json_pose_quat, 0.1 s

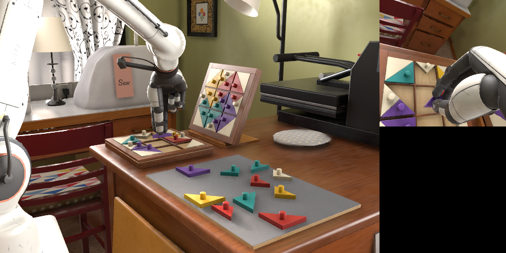R 529 409 78, 0 2 -100, 41 91 2, 1, tips 22 55 176, 33 77 177, 9 79 177, -15 61 80, -31 60 72. Camera 89 -664 371, 44 87 -24, 89 -45 0
{"arm": {"position": [0.529, 0.409, 0.078], "rotation": [0.002, -0.210, -0.978, -0.010], "gripper": 0.001, "thumb": [0.022, 0.055, 0.176], "index": [0.033, 0.077, 0.177], "middle": [0.009, 0.079, 0.177], "ring": [-0.015, 0.061, 0.080], "little": [-0.031, 0.060, 0.072]}}

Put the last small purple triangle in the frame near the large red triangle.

{"arm": {"position": [0.528, 0.408, 0.075], "rotation": [-0.008, -0.204, -0.979, -0.014], "gripper": 0.000, "thumb": [0.020, 0.062, 0.174], "index": [0.033, 0.075, 0.176], "middle": [0.008, 0.073, 0.175], "ring": [-0.015, 0.061, 0.079]}}
